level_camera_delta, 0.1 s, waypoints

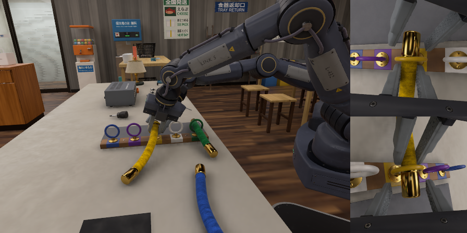R -76 285 726, -54 66 -52, -76 -65 -3, 54. L -74 278 674, -33 88 35, 94 33 6, 23. Camera 341, -1 33 94, 100 2 0

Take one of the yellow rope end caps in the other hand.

R500501500500500501460 L501500500500500500477
